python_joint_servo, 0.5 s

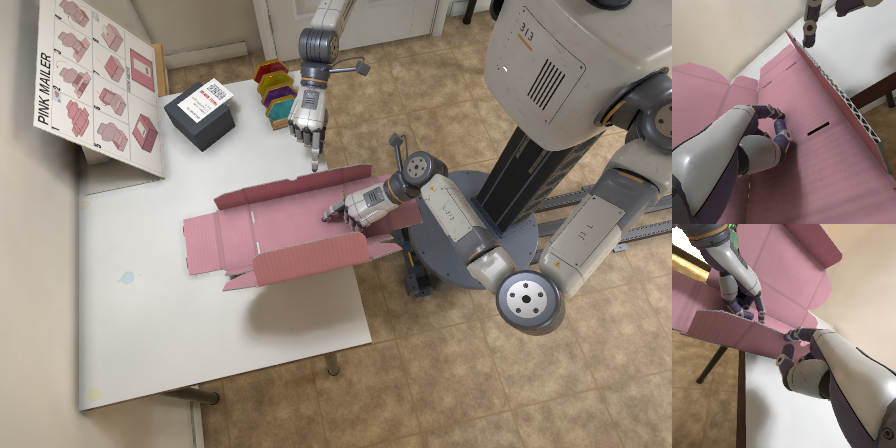R joints 30 68 -45 118 77 -35 -13, 489 -205 857, 19 21 -96, 61 74 28, 0, tips 32 78 94, 30 116 119, 6 40 64, -10 38 58, -22 37 55. L joints 67 22 -102 114 12 -80 94, 487 -27 794, 22 -5 -98, -95 20 -22, 0, tips 33 -78 94, 29 -111 121, 6 -40 64, -10 -37 59, -22 -37 55. Torso joints 647. Camera 717 344 1761, -18 -36 -92, -87 49 -2
right.servo_j([0.519, 1.184, -0.782, 2.066, 1.341, -0.614, -0.228])
right.gripper.move(0.000)
right.move_thumb(0.032, 0.078, 0.094)
right.move_index(0.030, 0.116, 0.119)
right.move_middle(0.006, 0.040, 0.064)
right.move_ring(-0.010, 0.038, 0.058)
right.move_little(-0.022, 0.037, 0.055)
left.servo_j([1.174, 0.382, -1.772, 1.983, 0.207, -1.388, 1.633])
left.gripper.move(0.000)
left.move_thumb(0.033, -0.078, 0.094)
left.move_index(0.029, -0.111, 0.121)
left.move_middle(0.006, -0.040, 0.064)
left.move_ring(-0.010, -0.037, 0.059)
left.move_little(-0.022, -0.037, 0.055)
torso.move(0.647)

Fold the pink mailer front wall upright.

right.servo_j([0.611, 1.206, -0.764, 1.981, 1.533, -0.775, -0.388])
right.move_thumb(0.033, 0.078, 0.094)
right.move_index(0.029, 0.110, 0.121)
right.move_middle(0.006, 0.040, 0.065)
left.servo_j([1.173, 0.375, -1.774, 1.958, 0.266, -1.376, 1.606])
left.move_thumb(0.033, -0.077, 0.094)
left.move_index(0.026, -0.082, 0.127)
left.move_middle(0.006, -0.040, 0.065)
left.move_ring(-0.010, -0.038, 0.059)
